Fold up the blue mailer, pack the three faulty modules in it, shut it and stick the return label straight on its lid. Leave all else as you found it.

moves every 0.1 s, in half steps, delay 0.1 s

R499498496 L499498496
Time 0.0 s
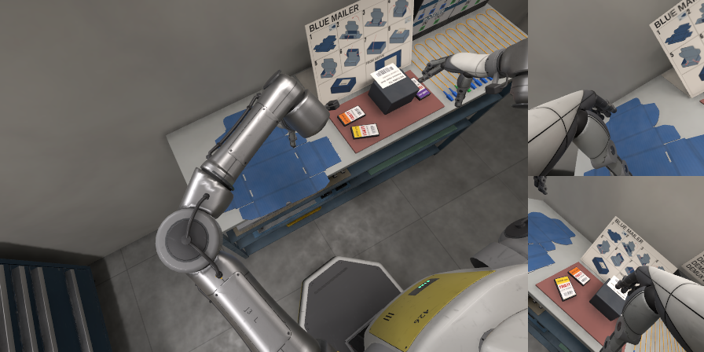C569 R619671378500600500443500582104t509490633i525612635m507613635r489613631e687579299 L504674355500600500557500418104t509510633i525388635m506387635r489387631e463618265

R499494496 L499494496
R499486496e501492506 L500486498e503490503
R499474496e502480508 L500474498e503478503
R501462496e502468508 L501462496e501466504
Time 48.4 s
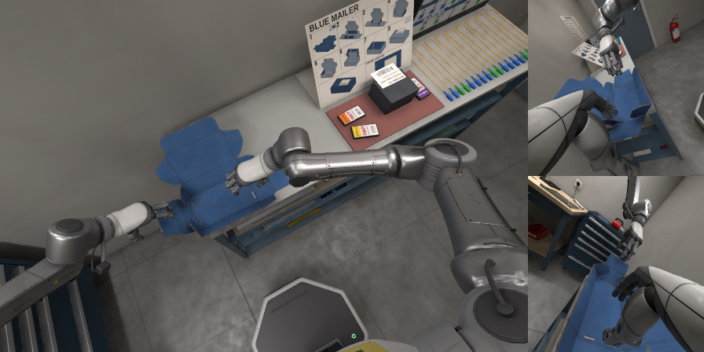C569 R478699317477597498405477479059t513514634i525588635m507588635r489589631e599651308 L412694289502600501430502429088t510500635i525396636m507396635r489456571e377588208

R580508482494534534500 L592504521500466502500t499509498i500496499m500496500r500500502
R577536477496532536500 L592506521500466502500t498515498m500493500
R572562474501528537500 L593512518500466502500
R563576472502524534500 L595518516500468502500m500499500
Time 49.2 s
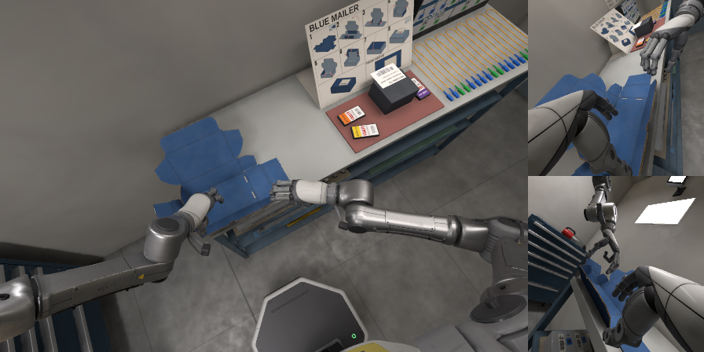C569 R503711310439579510423438514059t512514634i525588635m507588635r489589631e631669268 L452701297500600499472499404089t510502634i525397636m507397635r489456572e387597231

R500500498 L512570499e512572507
L503572495e511566502
L501550496
L500520498
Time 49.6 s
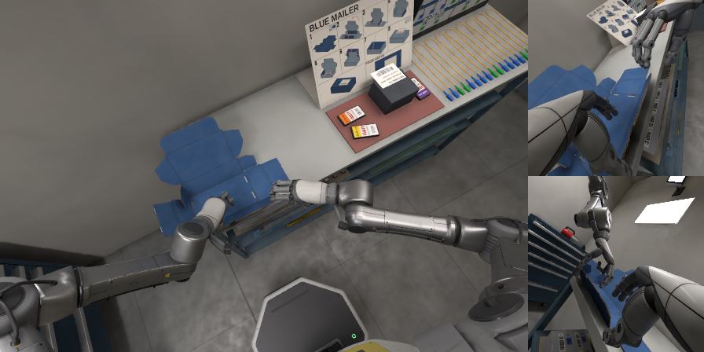C569 R503711311439578510423438514059t512514634i525588635m507588635r489589631e631669268 L456715298499600500477499403089t510502634i525397636m507397635r489456572e391612234

L500502498
hold
hold
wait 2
R495498497 L497498497
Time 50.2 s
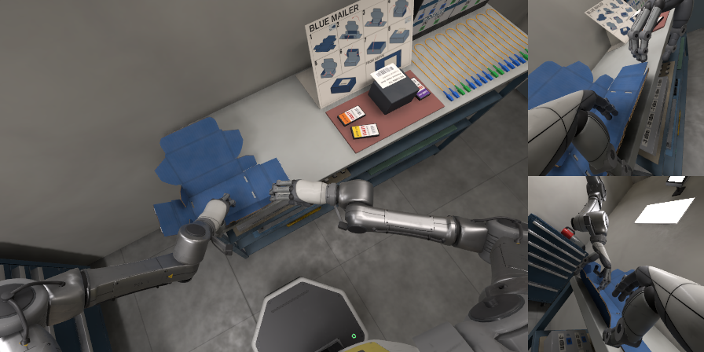C569 R503711311439579510423438514059t512514634i525588635m507588635r489589631e631669268 L456718298499600500477500403089t510502634i525397636m507397635r489456572e391615234

hold
hold
hold
Rt500502500i500503500m500501500 L500498498
Rt503520501i501517499m500510502r500504501
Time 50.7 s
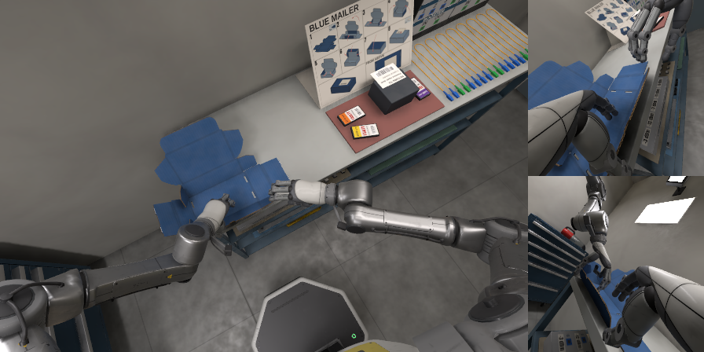C569 R502711310439579510423438514059t512514634i525588635m507588635r489589631e631669268 L456718297499600500477500403089t510502634i525397636m507397635r489456572e391615233

Rt509551494i503543489m499535500r499516500
Rt514573480i503554477m498557489r495546491
Rt515572466i502543475m498561476r494552483
Rt510544473i501524481m499542476r494543480
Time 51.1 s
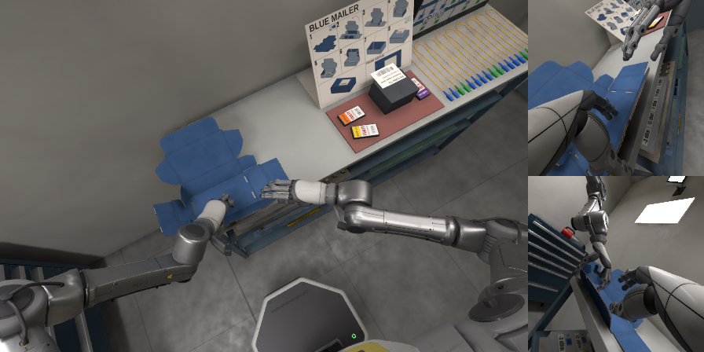C569 R502711310439579510423438514049t522570626i528636621m506634632r486620629e631669268 L456718297499600500477500403089t510502634i525397636m507397635r489456572e391615233

Rt504518486i501512489
Rt501505495i500501499m500503498r498510491
Rt499496501i494479518m499478516r499499501
Rt497483498i490444531m499427521r501456519
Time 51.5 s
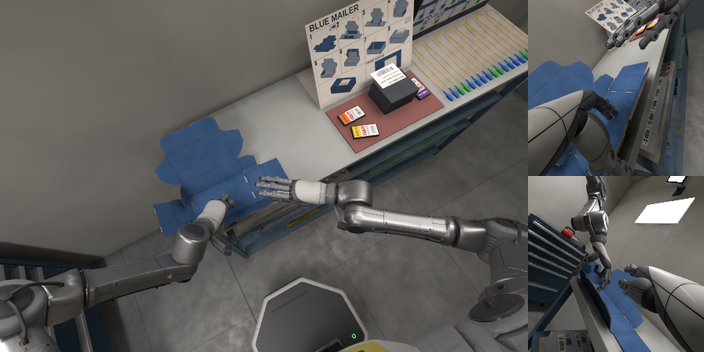C569 R502711310439579510423438514040t529601605i528651608m505662614r482652610e631669268 L456718297499600500477500403089t510502634i525397636m507397635r489456572e391615233

Rt495462490i490415525m501393486r506406504
Rt494453483i496420509m502411454r508401465
Rt496463483i501452499r506438445
Rt499485487i502480497m502491476r503481457
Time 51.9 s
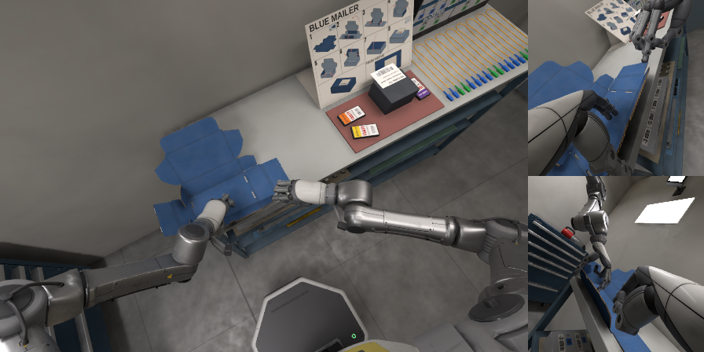C569 R502711310439579510423438514000t523559597i517567638m506551597r488550601e631669268 L456718297499600500477500403089t510502634i525397636m507397635r489456572e391615233

Rt500496495m500499495
Rt500497498i500496499m500499495r500499494
R495508487t500498499i500497499 L501504498
R484524469t500498499i500497499m500500496 L501514496500498498500
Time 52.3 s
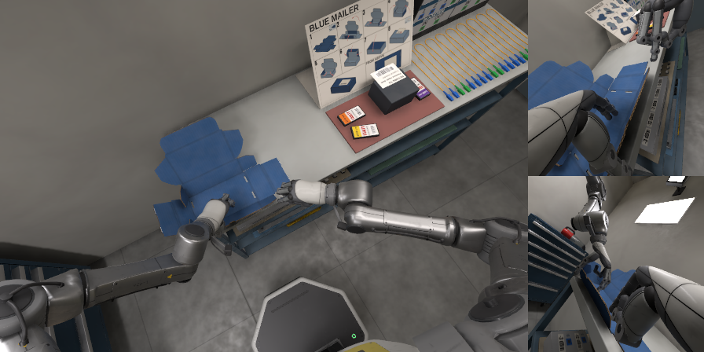C569 R502711310439578511423438514000t523549587i518554635m506547583r490543572e631669268 L456718297499600500477500403089t510502634i525397636m507397635r489456572e391615233

R475534475 L501522496
R469532516 L499520496
R462512548 L500514498
R458482556
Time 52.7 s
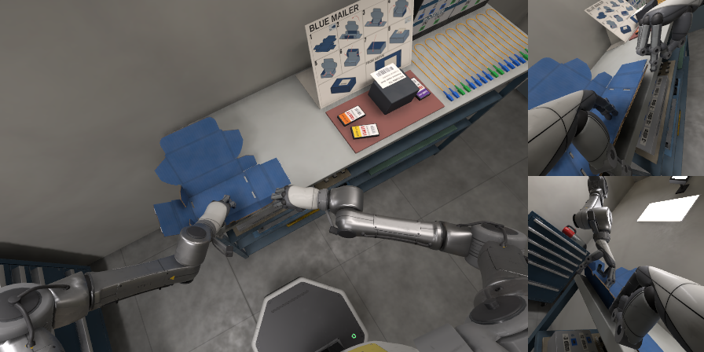C569 R497718310439578510423438514000t522548587i519552634m506547580r489543571e625674267 L456721297500600501478501402089t510502634i525397636m507397635r489456572e392619233

R453466542i500499500 L499512496m500499501
R442466522i500501500
R435478504i500502501 L499510494m500497502
R436492489i500503501 Li501499500
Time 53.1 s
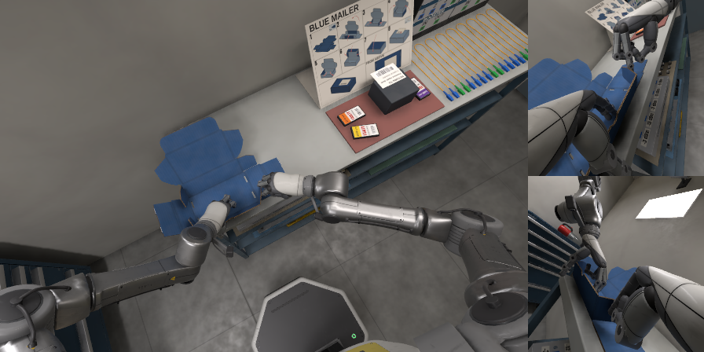C569 R485712318439578510423438514000t522547587i519548633m506547580r489543571e616675275 L456722297500600502478502402089t510502634i525397635m506398634r489456572e391620232

R445506478i499503501 Lm501497502
R459516475i499503501
R471520474i499504501 Lm501496502
R482518476i499504501 Li500501500
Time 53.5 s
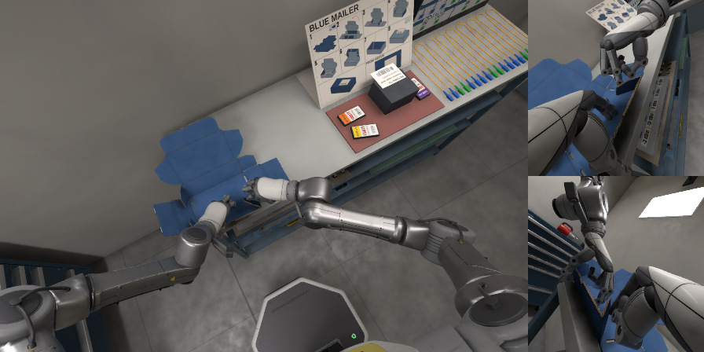C569 R475714314439579510423438514000t522547587i519550634m506547580r489543571e604682271 L456722297500600502478502402089t510502634i526396636m507398634r489456572e391620232

R500504490i499504501
R521478520 Lm500495502
R545462541i499505502
R567466537i499504501e561452539
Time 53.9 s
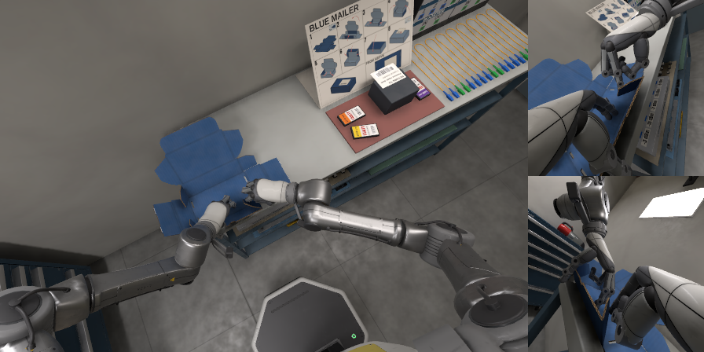C569 R476713315439579511423438514000t522547587i519551634m506547580r489543571e604683270 L456722297500600502478502402089t510502634i526397636m507397635r489456572e391620231

R565482540500498502500i500501500e561442547
R541500560502498508500i500498499e537422586
R518512582501500512500i500497499 Lm500494502
R513516594501500512500i500499500
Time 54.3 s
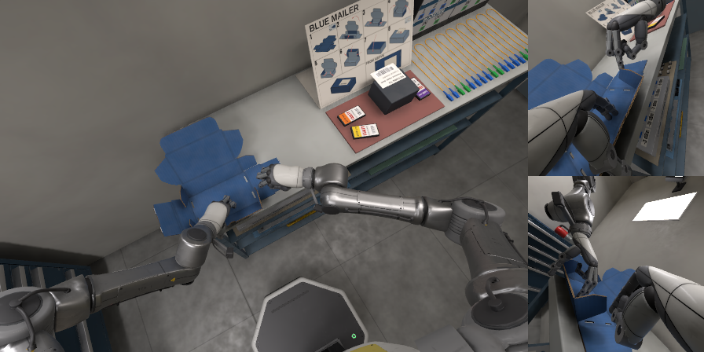C569 R487710326436576511425435513000t522547587i518552634m506547580r489543571e615671281 L456721297500600502478502402089t510502634i526397636m506397635r489456572e391620231

R511516596502500510500
R502514594502502510500
R488514585502500510500 Lm500492501
R472516581502500508500
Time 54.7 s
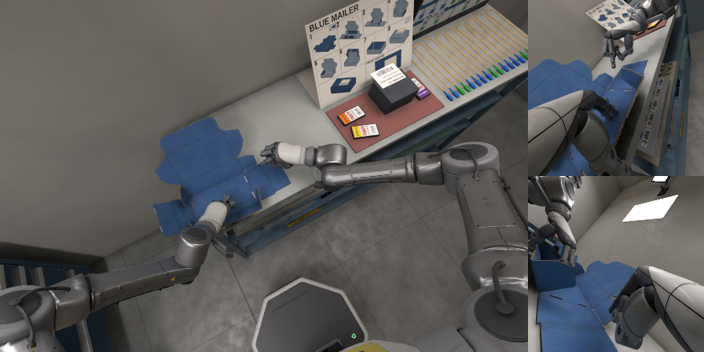C569 R488714347430570512431428512000t522547587i519552635m506547580r489543571e608649306 L456721297500600503478503402088t510502634i526397636m507398636r489456572e391620231

R456514564501500506500
R438508532 Lm501492500
R446508497501500504500
R483514465501502506500 Lm501491500
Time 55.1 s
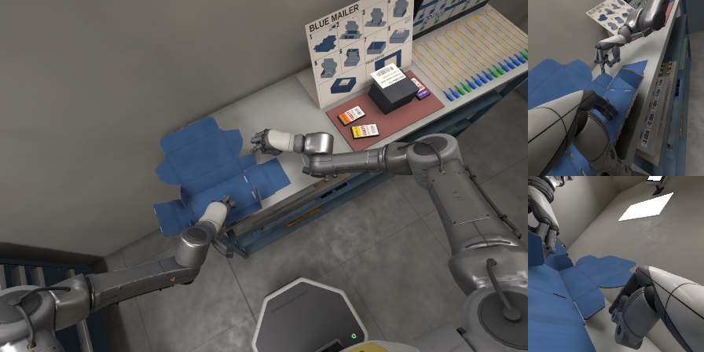C569 R478716358426567512434425511000t522547587i519552635m506547580r489543571e590649312 L456721297500600503478503402089t510502634i526397636m507398635r489456572e391620231

R513508443
R516482430499500494500
R498472422497500486500
R472472427499502486500i500498499 Lm500491501
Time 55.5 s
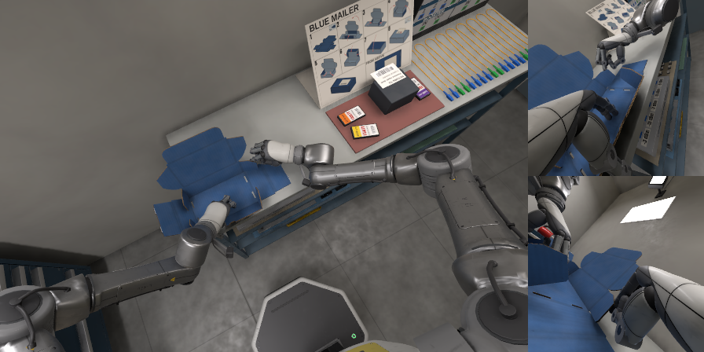C569 R479715347428568513433426512000t522547587i518552635m506547580r489543571e597653308 L456722297500600502478502402089t510502634i526397636m507397635r489456572e391620231

R450480432503502487500i500499500
R444492448509506485500
R449506467511512487500
R457518486511514487500
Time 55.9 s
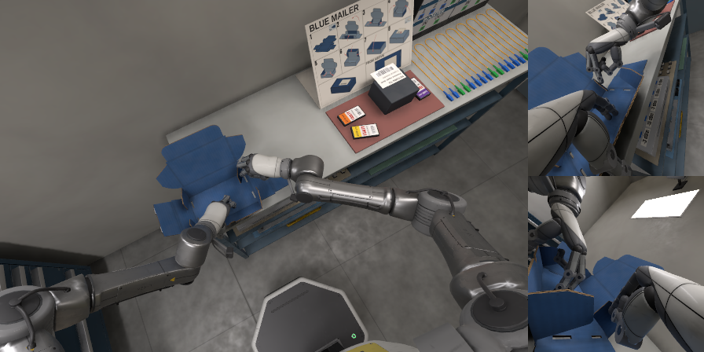C569 R469712334436575517426434512000t522547587i519550634m506547580r489543571e598673288 L456722297500600502478502402089t510502634i526397636m507396635r489456572e391620231

R460522495510510489500i500499500
R467522502506508492500i500499500
R493506504501504498500i500501500
R533480500496496507500 Lm501492501
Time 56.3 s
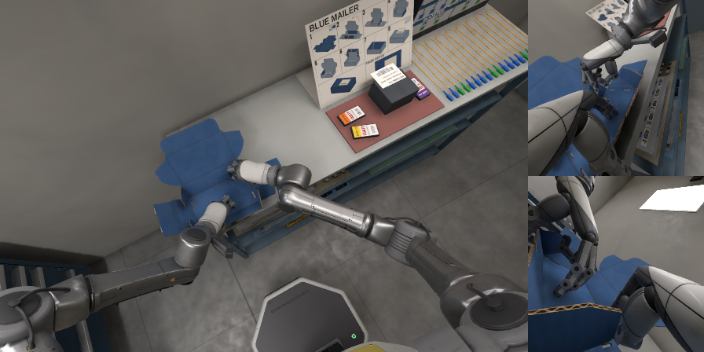C569 R462717333442578525423438514000t522547587i519549634m506547580r489543571e584687272 L456722297500600502478502402089t510502634i526397636m507396635r489456572e391620231

R559466506491490513500
R561470520489486515500i500500501
R555476532487486514500i500499500 Lm500492501
R560488535475492500500i500500501e556352635
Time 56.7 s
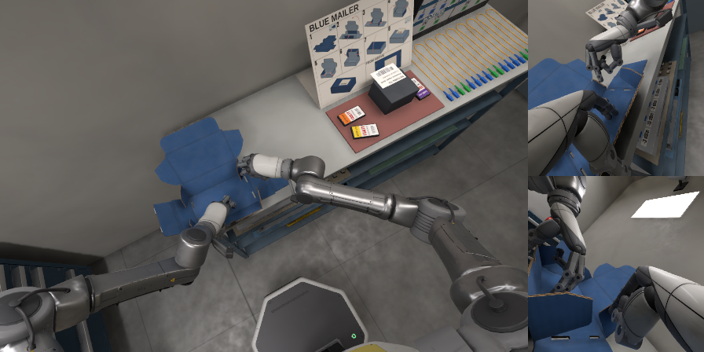C569 R472710335434573517427432512000t522547587i519551634m506547580r489543571e598677284 L456721297500600502478502402089t510502634i526397636m507396635r489456572e391620231

R562500526460496481500i500501500
R545502508451498477500 L493512498494510499500
R533504508446502482500i499500500 L487512497494522499500m500490501
R523502509462502489500i500498500 L487512499494522501500
